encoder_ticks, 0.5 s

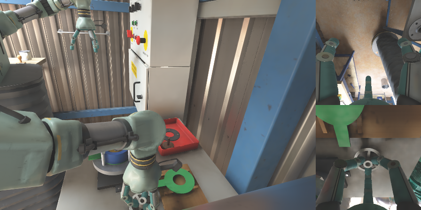R joints 54 81 -74 97 -123 84 -49, 378 -524 24, 0 0 -100, -74 -67 0, 16, tips 0 -17 145, 13 8 146, -14 7 146. L joints 117 46 -96 109 -108 119 -54, 439 220 329, 0 0 -100, 21 -98 0, 142, tips 0 82 147, 71 -41 147, -71 -41 147. Torso joints 378. Base. Camera 235 -782 462, 51 74 -43, 84 -54 5
2664,2966,1201,3157,653,3004,1492,16,0,-17,145,13,8,146,-14,7,146,3375,2567,960,3292,815,3401,1433,142,0,82,147,71,-41,147,-71,-41,147,378,0,0,2048

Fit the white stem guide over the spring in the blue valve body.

2675,2973,1207,3167,650,3026,1485,1,0,-5,139,-4,-3,135,3,-2,136,3376,2567,960,3292,815,3401,1433,142,0,82,147,71,-41,147,-71,-41,147,378,0,0,2048
